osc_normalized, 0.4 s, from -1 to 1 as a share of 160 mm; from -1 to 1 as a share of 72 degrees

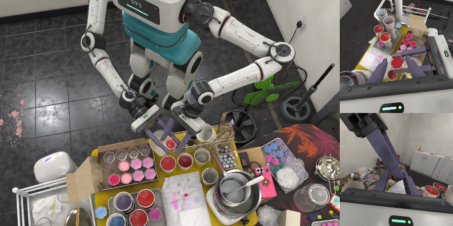R 467 374 241, 21 97 -14, 98 -21 0, 45. L 470 370 261, 57 -11 -82, -21 -98 -1, 64. Camera 792 590 1347, -36 -25 -90, -56 83 0

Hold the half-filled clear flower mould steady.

[0.001, 0.000, -0.002, 0.000, 0.000, 0.000, 0.35, -0.029, 0.001, 0.268, 0.000, 0.000, 0.000, 0.00]
